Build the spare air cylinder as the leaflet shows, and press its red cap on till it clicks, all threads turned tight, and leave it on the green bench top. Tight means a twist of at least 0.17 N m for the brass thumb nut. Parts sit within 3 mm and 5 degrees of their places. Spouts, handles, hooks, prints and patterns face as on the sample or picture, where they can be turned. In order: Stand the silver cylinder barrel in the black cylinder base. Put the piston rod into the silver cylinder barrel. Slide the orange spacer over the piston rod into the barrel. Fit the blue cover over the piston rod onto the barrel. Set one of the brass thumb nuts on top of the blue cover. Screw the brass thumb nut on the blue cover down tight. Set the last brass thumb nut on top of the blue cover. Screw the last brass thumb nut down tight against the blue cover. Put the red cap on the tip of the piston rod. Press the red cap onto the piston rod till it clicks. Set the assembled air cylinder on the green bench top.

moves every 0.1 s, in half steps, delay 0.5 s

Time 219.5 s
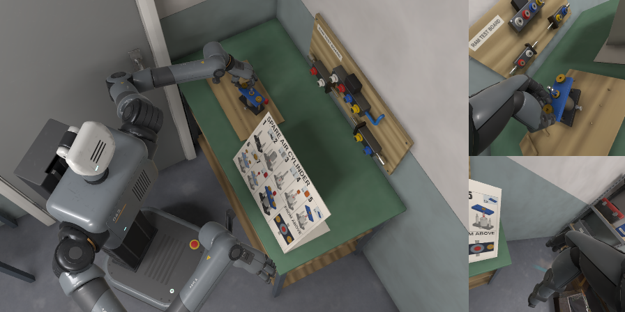C566 R501860327500600500591500459096t517487622i529606624m506607625r482607621e428816261 L494908510500600500400500493021t517471623i525435624m506433624r487459558e389849475

L503502500501386502500m500501500
L503502500501390502500t499500501i500499501m500499501r500501509
L502502499501420502500t500499500i500499500m500500501
L502502499501456502500t501488498i500505499m500505499r500500505
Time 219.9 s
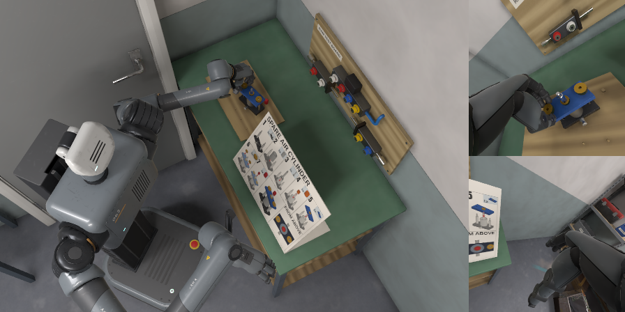C566 R500860327500600500591500459096t517487622i529606624m506607625r482607621e428816261 L494907509500600499435500424024t517472623i525433624m506432624r487459558e393866460

L500502500501488502500t502476491i499513496m500512495r500499498
L497500500501512502500t504468486i499517495m500516493r500500497
L497500500500552500500t503474488i499515495m500514494r500500497e440488519
L497500500498590501500t503474489i499516495m500515494r500500497
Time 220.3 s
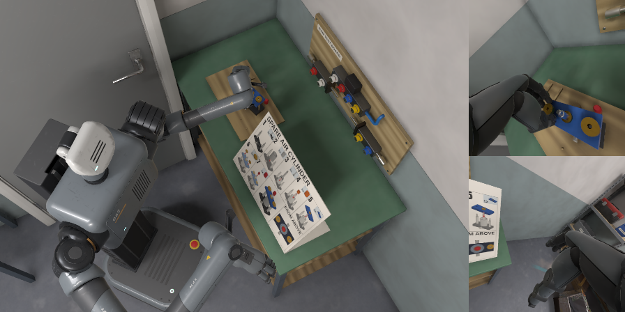C566 R501860327500600500591500459096t517487622i529606624m506607625r482607621e428816261 L495907509501600499509499400024t517473623i525432625m506431624r487460563e414878448

L494498499498610501500t502475489i499515495
L496500501500614500500t502477490i499514496m500514495r500500497e395444549
L496500501499614498500t502479491i499512496m500513495
L496498501499614498500t502480492i499510497m500511496r500499497
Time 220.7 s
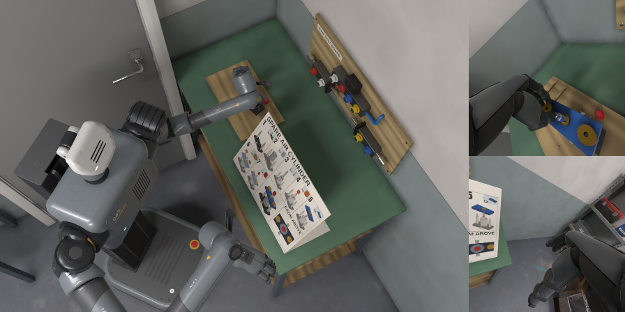C566 R501860327500600500591500459096t517487622i529606624m506607625r482607621e428816261 L495907509500600500512500401015t518465622i525435624m506433624r487460563e419879447

L498500501499612498500t501482493m500510496
L500498503499606498500t501485495i499508498m500509497
L500498503500580497500t500493498i500503499m500504499r500500501
L501498502500548497500t500499500i500499500m500499500r500501501
